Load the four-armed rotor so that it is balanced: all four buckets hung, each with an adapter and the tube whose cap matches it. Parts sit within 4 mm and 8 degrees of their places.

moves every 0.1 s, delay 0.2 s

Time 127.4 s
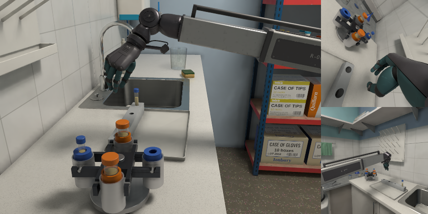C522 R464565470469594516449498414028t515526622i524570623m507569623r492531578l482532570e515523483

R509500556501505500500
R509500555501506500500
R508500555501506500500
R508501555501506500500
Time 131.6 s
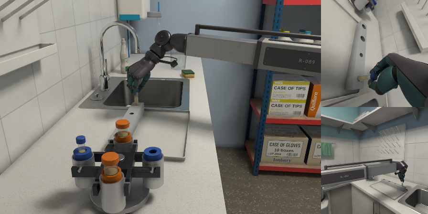C522 R472587524472593524433500426013t515533622i523562623m507561623r492530573l483531564e525542523

Rr500499496l501500497
Rr500499496l501500497
Ri499496499r500499496
R500500501
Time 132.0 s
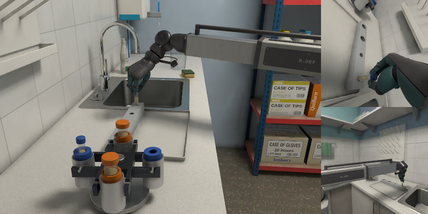C522 R472587524472593524433500426013t515533622i524562623m507561623r492529568l484530560e525542523

Rr500500497l500501499
hold
hold
R499492500
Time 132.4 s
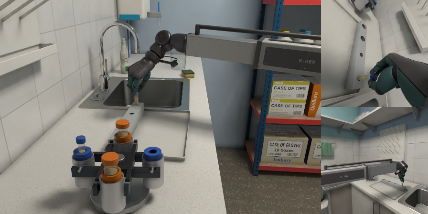C522 R473587524472593524433499426013t515533622i524562623m507561623r492528566l484530557e525542523

R499482500r499501498
R500468500
R500458499
R500449494500499500500
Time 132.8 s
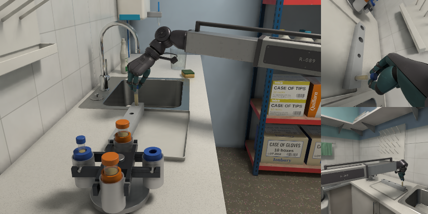C522 R473583524472593524433500426013t515533622i524562623m507561623r492528565l483531557e525539523

R501448488500498500500
R503452477500497500500
R505460467500496500500t500512496i499494499m499494498
R506471456500495500500t501513496
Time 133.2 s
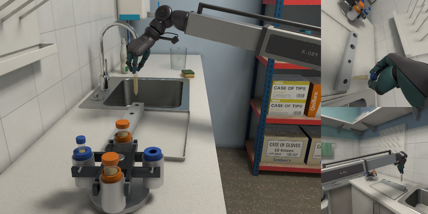C522 R473562521472593524434500425013t515533622i524562623m507561623r492529564l483531556e525522522

R508481450500494500500i499493498m499493497
R508490446499494499500t501511497i499494499m500494498r500500498
R508496446499494499500t501510497i499495499m500495498
R508499446499494500500t501512496i499495499
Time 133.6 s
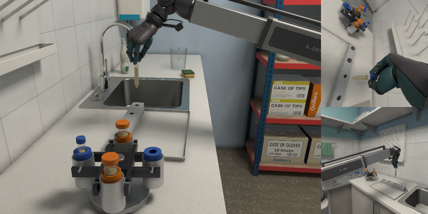C522 R476551502470593522440500420013t515533622i524561623m506561623r492529564l483531556e527511508

R509500446500493500500t500510496
R509500446500493500500t500510497i499496499m500496498
R509500445499493500500
R509500445499493500500t501510497
